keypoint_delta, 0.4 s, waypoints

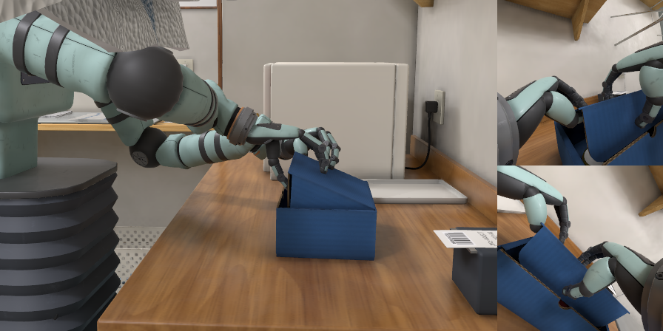R 92 194 1034, 45 89 -6, 88 -46 -10, 52, tips 13 8 105, 18 72 105, 4 72 106. L 129 186 1091, 20 52 -83, -78 60 20, 5, tips 7 -28 103, 16 -41 100, 4 -49 108. Base. Camera 298, 0 17 99, 100 0 0

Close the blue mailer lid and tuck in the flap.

R500504499514494500489505503t500507500i500496500m500499500 L502508497501502503494508504t510467483i501508496m500521490 B500500500
